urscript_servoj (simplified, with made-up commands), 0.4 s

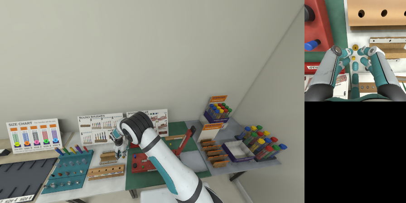R joints -41 53 91 0 36 5, 494 383 85, 0 0 -100, 81 59 0, 29, tips 0 -23 147, 22 -7 146, 13 18 147, -13 18 147, -21 -7 146. Torso joints 756. Base. Camera 29 180 957, 80 -9 -60, -11 -99 0
servoj([-0.7199, 0.9323, 1.5805, 0.0083, 0.6276, 0.0851])
rq_move(208)
set_thumb([0.000, -0.023, 0.147])
set_index([0.022, -0.007, 0.146])
set_middle([0.013, 0.018, 0.147])
set_ring([-0.013, 0.018, 0.147])
set_little([-0.021, -0.007, 0.146])
set_torso([0.756])
set_base([0.000, 0.000, 0.0000])

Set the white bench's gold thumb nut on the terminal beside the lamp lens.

servoj([-0.7191, 0.9616, 1.5640, 0.0086, 0.6147, 0.0840])
rq_move(207)
set_middle([0.013, 0.019, 0.147])
set_ring([-0.013, 0.019, 0.147])
set_little([-0.022, -0.007, 0.147])
set_base([0.000, 0.000, 0.0002])
